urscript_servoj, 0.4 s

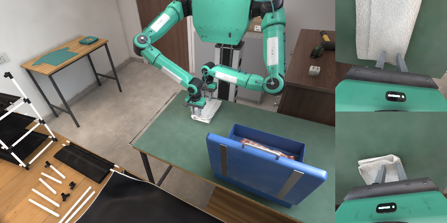R joints 76 13 -118 95 -106 61 -93, 460 1 780, -5 0 -100, 2 -100 0, 32. L joints 42 20 -96 117 33 -94 101, 303 3 781, 12 2 -99, 3 -100 -1, 31. Torso joints 719. Base. Camera 1295 409 1610, -61 -45 -65, -51 85 -11
servoj([1.3186, 0.2239, -2.0536, 1.6518, -1.8449, 1.0720, -1.6171]) # right
rq_move(182) # right
servoj([0.7285, 0.3469, -1.6827, 2.0496, 0.5689, -1.6390, 1.7567]) # left
rq_move(183) # left
set_torso([0.719])
set_base([0.000, 0.000, 0.0000])

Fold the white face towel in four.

servoj([1.3156, 0.2188, -2.0530, 1.6450, -1.8441, 1.0714, -1.6187]) # right
servoj([0.7269, 0.3526, -1.6838, 2.0496, 0.5669, -1.6337, 1.7538]) # left
rq_move(182) # left
set_base([0.000, 0.000, -0.0001])
